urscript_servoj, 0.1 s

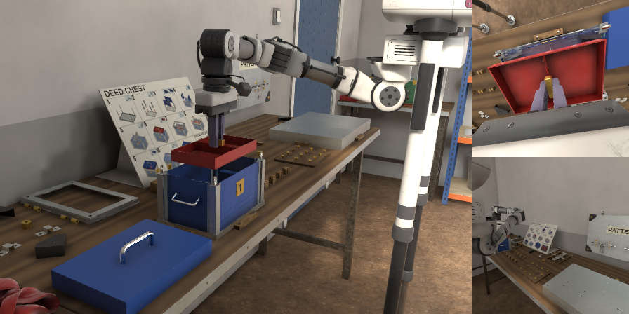R joints -26 107 -89 72 106 -96 99, 511 540 181, 0 0 -100, 0 100 0, 12. Torso joints 574. Base. Camera -25 1418 445, 46 -84 -28, -87 -49 2
servoj([-0.4538, 1.8621, -1.5573, 1.2607, 1.8449, -1.6748, 1.7303])
rq_move(228)
set_torso([0.574])
set_base([0.000, 0.000, 0.0000])

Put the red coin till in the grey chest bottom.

servoj([-0.4796, 1.8452, -1.5858, 1.2407, 1.8325, -1.6456, 1.7271])
rq_move(255)
set_base([0.000, 0.000, -0.0001])
